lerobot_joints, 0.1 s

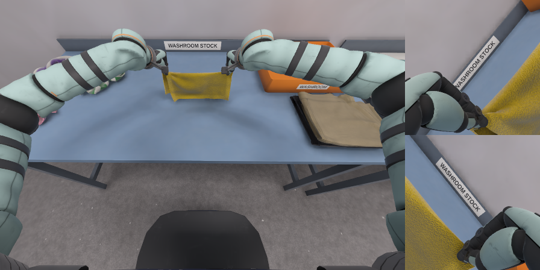R joints 95 53 -75 92 65 -67 84, 677 -102 948, 26 4 -97, 95 17 26, 0, tips 10 38 103, 17 33 102, 2 47 106. L joints 82 55 -57 94 65 -71 72, 678 146 949, 26 -5 -97, -95 17 -26, 0, tips 10 -38 104, 17 -32 101, 3 -45 107. Torso joints 173. Base. Head 0 46. Camera 185 1 1274, 52 0 -85, 0 -100 0
{"right_j1.pos": 94.9, "right_j2.pos": 52.6, "right_j3.pos": -75.1, "right_j4.pos": 91.9, "right_j5.pos": 65.2, "right_j6.pos": -66.5, "right_j7.pos": 83.5, "right_grip.pos": 0, "right_thumb_x.pos": 10.3, "right_thumb_y.pos": 38.1, "right_thumb_z.pos": 102.9, "right_index_x.pos": 17.0, "right_index_y.pos": 33.5, "right_index_z.pos": 102.1, "right_middle_x.pos": 2.0, "right_middle_y.pos": 46.7, "right_middle_z.pos": 106.4, "left_j1.pos": 81.5, "left_j2.pos": 54.7, "left_j3.pos": -56.9, "left_j4.pos": 93.5, "left_j5.pos": 65.1, "left_j6.pos": -71.3, "left_j7.pos": 72.5, "left_grip.pos": 0, "left_thumb_x.pos": 9.7, "left_thumb_y.pos": -38.3, "left_thumb_z.pos": 104.3, "left_index_x.pos": 16.7, "left_index_y.pos": -31.9, "left_index_z.pos": 101.2, "left_middle_x.pos": 3.5, "left_middle_y.pos": -45.1, "left_middle_z.pos": 107.2, "t1.pos": 173.5, "forward.pos": 0.0, "left.pos": 0.0, "turn_left.pos": 0.0, "pan.pos": 0.1, "tilt.pos": 45.7}

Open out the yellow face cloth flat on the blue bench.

{"right_j1.pos": 93.7, "right_j2.pos": 53.1, "right_j3.pos": -75.2, "right_j4.pos": 93.6, "right_j5.pos": 63.7, "right_j6.pos": -66.6, "right_j7.pos": 84.9, "right_grip.pos": 0, "right_thumb_x.pos": 18.2, "right_thumb_y.pos": 70.8, "right_thumb_z.pos": 81.1, "right_index_x.pos": 14.0, "right_index_y.pos": 15.7, "right_index_z.pos": 89.7, "right_middle_x.pos": 4.3, "right_middle_y.pos": 29.9, "right_middle_z.pos": 97.6, "left_j1.pos": 80.2, "left_j2.pos": 55.1, "left_j3.pos": -57.0, "left_j4.pos": 95.3, "left_j5.pos": 63.8, "left_j6.pos": -71.5, "left_j7.pos": 73.9, "left_grip.pos": 0, "left_thumb_x.pos": 18.7, "left_thumb_y.pos": -76.1, "left_thumb_z.pos": 79.9, "left_index_x.pos": 13.6, "left_index_y.pos": -14.4, "left_index_z.pos": 88.8, "left_middle_x.pos": 4.2, "left_middle_y.pos": -27.2, "left_middle_z.pos": 97.0, "t1.pos": 173.5, "forward.pos": 0.0, "left.pos": 0.0, "turn_left.pos": 0.0, "pan.pos": 0.0, "tilt.pos": 45.7}
